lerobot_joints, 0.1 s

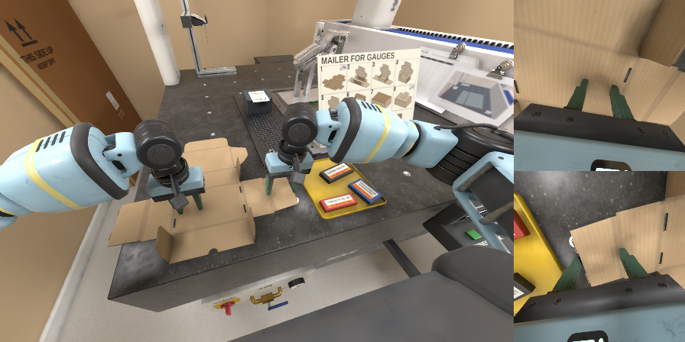R joints 113 42 -83 108 87 -90 66, 494 -168 5, 0 7 -100, 1 100 7, 70. L joints 115 27 -87 101 86 -92 73, 497 92 2, 0 0 -100, 0 100 0, 40. Torso joints 360. Base. Head -14 46. Camera 208 -20 399, 68 -17 -72, -25 -97 0
{"right_j1.pos": 112.8, "right_j2.pos": 41.6, "right_j3.pos": -83.0, "right_j4.pos": 107.6, "right_j5.pos": 86.8, "right_j6.pos": -89.5, "right_j7.pos": 66.3, "right_grip.pos": 64, "left_j1.pos": 115.4, "left_j2.pos": 27.1, "left_j3.pos": -86.7, "left_j4.pos": 100.6, "left_j5.pos": 86.0, "left_j6.pos": -92.0, "left_j7.pos": 73.3, "left_grip.pos": 37, "t1.pos": 359.8, "forward.pos": 0.0, "left.pos": 0.0, "turn_left.pos": 0.0, "pan.pos": -14.4, "tilt.pos": 45.8}

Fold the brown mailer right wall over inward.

{"right_j1.pos": 112.9, "right_j2.pos": 40.2, "right_j3.pos": -82.9, "right_j4.pos": 106.9, "right_j5.pos": 86.7, "right_j6.pos": -89.8, "right_j7.pos": 67.1, "right_grip.pos": 64, "left_j1.pos": 114.9, "left_j2.pos": 27.0, "left_j3.pos": -87.0, "left_j4.pos": 100.3, "left_j5.pos": 85.7, "left_j6.pos": -91.7, "left_j7.pos": 73.0, "left_grip.pos": 37, "t1.pos": 359.5, "forward.pos": 0.0, "left.pos": 0.1, "turn_left.pos": 0.0, "pan.pos": -14.5, "tilt.pos": 45.7}
